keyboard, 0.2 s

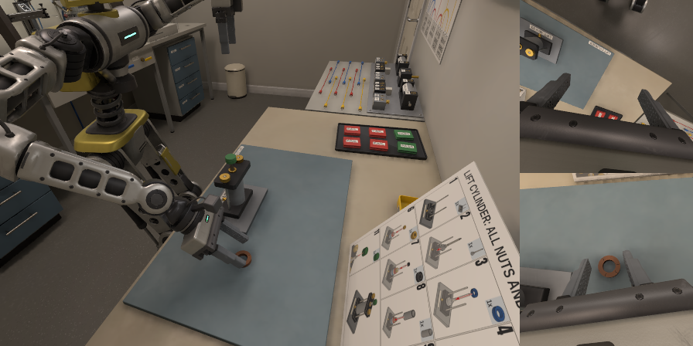R -63 479 368, 69 72 -4, -6 0 -100, 53. L -94 167 826, 0 100 0, 7 0 100, 110. Base. Camera 526, -3 60 80, 100 5 0

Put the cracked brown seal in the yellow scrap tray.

R> f9
